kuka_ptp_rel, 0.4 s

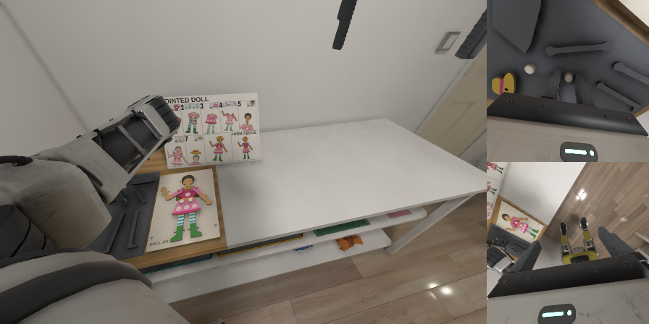R joints 150 -1 -125 62 -24 99 -132, 403 4 1285, 0 0 -100, 0 -100 0, 110. L joints 83 25 120 83 93 63 -144, 239 611 799, 0 0 -100, -56 -83 0, 28. Torso joints 427. Base. Head 29 41. Camera 114 41 1308, 66 37 -65, 49 -87 0

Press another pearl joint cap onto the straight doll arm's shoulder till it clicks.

L: PTP_REL {A1 0.23, A2 -0.04, A3 -0.23, A4 0.17, A5 -0.12, A6 0.15, A7 -0.01}
L: GRIP(8.0)
